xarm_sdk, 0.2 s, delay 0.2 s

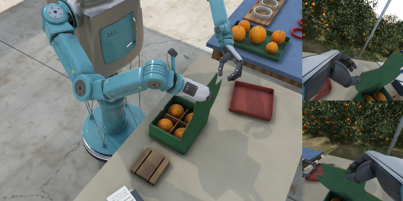R 637 -78 1121, -9 63 -77, 99 15 1, 1, tips 15 37 125, 24 53 126, 7 54 126. L 601 154 1020, 14 -89 -42, -99 -15 0, 24, tips 16 -29 123, 23 -67 125, 6 -68 124. Base. Camera 937 -667 1812, -44 49 -75, 74 68 1
right.set_servo_cartesian([637.3, -78.4, 1121.3, 179.6, -39.9, 99.1])
right.set_gripper_position(10)
right.move_thumb(15.4, 37.3, 124.6)
right.move_index(24.1, 53.2, 125.7)
right.move_middle(6.5, 53.8, 125.8)
left.set_servo_cartesian([601.4, 154.4, 1020.0, -179.8, -64.9, -81.4])
left.set_gripper_position(214)
left.move_thumb(15.5, -28.6, 123.3)
left.move_index(23.4, -67.2, 125.0)
left.move_middle(6.5, -68.2, 124.5)
base.move(0.0, 0.0, 0.0)

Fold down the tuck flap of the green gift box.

right.set_servo_cartesian([620.0, -81.5, 1118.2, 165.1, -39.1, 108.2])
right.set_gripper_position(0)
right.move_thumb(19.5, 71.7, 108.5)
right.move_index(20.1, 39.3, 118.5)
right.move_middle(4.5, 36.9, 116.6)
left.set_servo_cartesian([601.2, 154.7, 1020.0, -179.8, -64.9, -81.4])
left.set_gripper_position(260)
left.move_thumb(14.7, -24.5, 124.0)
left.move_index(23.3, -68.8, 125.6)
left.move_middle(6.5, -69.4, 125.4)
